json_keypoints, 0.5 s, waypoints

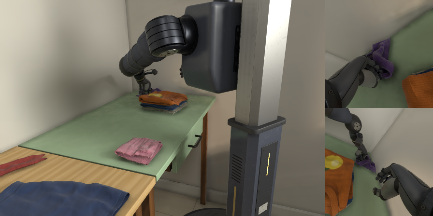R 495 -172 952, 29 3 -96, 95 8 29, 23, tips 15 28 124, 21 66 126, 4 66 126, -12 66 121, -27 68 109. L 702 -29 817, 0 -1 -100, -68 73 0, 0, tips 16 -47 121, 23 -59 125, 4 -54 124, -12 -51 122, -28 -53 109. Base. Camera -564 622 1201, 82 -49 -31, -52 -85 -4
{"right": {"points": [460.4, -175.6, 1067.0, 474.7, -173.8, 946.0, 515.7, -170.5, 958.5], "thumb": [14.9, 27.9, 124.1], "index": [21.1, 65.9, 125.5], "middle": [4.2, 65.9, 125.6], "ring": [-12.3, 66.2, 121.3], "little": [-27.4, 68.2, 109.4]}, "left": {"points": [702.2, -27.8, 937.2, 695.2, -21.2, 817.1, 708.8, -35.9, 817.2], "thumb": [16.0, -47.0, 120.7], "index": [23.1, -58.9, 125.4], "middle": [3.6, -53.8, 124.1], "ring": [-12.4, -51.0, 121.8], "little": [-27.7, -52.9, 108.9]}, "base": [0.0, 0.0, 0.000]}

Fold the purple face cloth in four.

{"right": {"points": [461.1, -175.5, 1066.8, 475.5, -173.7, 945.7, 516.2, -170.4, 958.2], "thumb": [15.2, 28.3, 123.7], "index": [21.1, 66.2, 125.3], "middle": [4.1, 66.0, 125.8], "ring": [-12.4, 66.8, 121.3], "little": [-27.3, 68.0, 109.4]}, "left": {"points": [702.5, -24.9, 941.2, 695.2, -18.0, 821.2, 708.9, -32.7, 821.3], "thumb": [21.0, -76.9, 101.8], "index": [19.4, -33.4, 114.6], "middle": [4.6, -43.8, 119.1], "ring": [-12.4, -49.9, 121.7], "little": [-27.7, -51.8, 108.9]}, "base": [0.1, 0.0, 0.000]}
